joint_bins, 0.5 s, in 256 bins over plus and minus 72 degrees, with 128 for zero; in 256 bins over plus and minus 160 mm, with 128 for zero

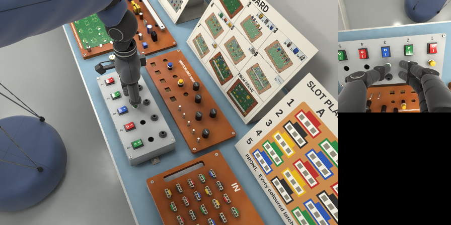R joints -22 122 14 120 -66 19 59, 580 -540 79, 0 -1 -100, 26 97 -1, 20, tips 0 -22 175, 15 20 178, -15 21 178. Torso joints 566. Base. Camera 394 -1055 779, 29 48 -83, 85 -52 1

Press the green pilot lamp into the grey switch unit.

130 129 129 128 127 130 128 27 128 130 128 128 126 127 128 126 127 128 128 128 128
